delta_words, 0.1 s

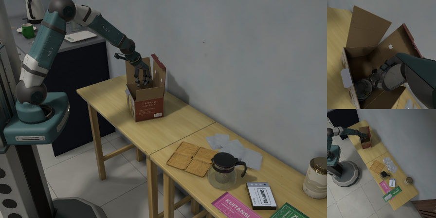R -120 734 1431, -6 99 -16, 66 16 73, 23, tips 15 28 124, 21 66 126, 4 66 125. Base. Camera 923, 0 53 85, 100 1 0

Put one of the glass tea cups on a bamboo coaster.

R left 2 down 27 away 2 tipaway 0 open 1t500500500i500500500m500500500 B500500500
